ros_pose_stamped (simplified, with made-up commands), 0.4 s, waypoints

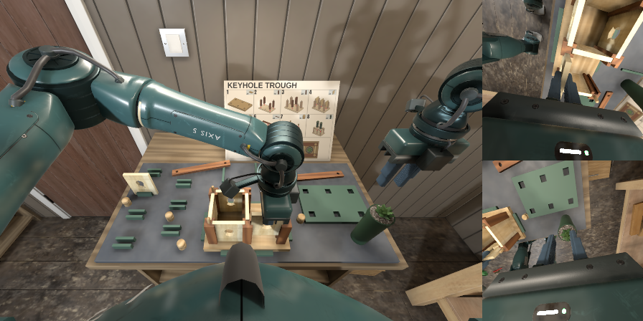R 378 -325 230, -1 0 -100, 0 -100 0, 28. L 330 -61 157, 0 0 -100, 100 1 0, 8. Base. Head 0 45. Camera 111 0 556, 71 0 -71, 0 -100 0
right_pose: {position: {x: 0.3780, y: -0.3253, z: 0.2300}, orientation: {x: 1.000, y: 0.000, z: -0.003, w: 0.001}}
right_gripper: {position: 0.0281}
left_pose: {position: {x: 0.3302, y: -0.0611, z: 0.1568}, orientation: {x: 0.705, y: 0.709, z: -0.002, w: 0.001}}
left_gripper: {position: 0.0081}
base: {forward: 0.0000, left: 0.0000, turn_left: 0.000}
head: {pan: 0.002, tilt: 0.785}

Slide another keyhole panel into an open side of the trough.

right_pose: {position: {x: 0.3777, y: -0.3255, z: 0.2301}, orientation: {x: 1.000, y: 0.000, z: 0.001, w: -0.003}}
left_pose: {position: {x: 0.3292, y: -0.0610, z: 0.1186}, orientation: {x: 0.705, y: 0.709, z: -0.001, w: 0.002}}
left_gripper: {position: 0.0001}
base: {forward: 0.0000, left: -0.0002, turn_left: 0.000}
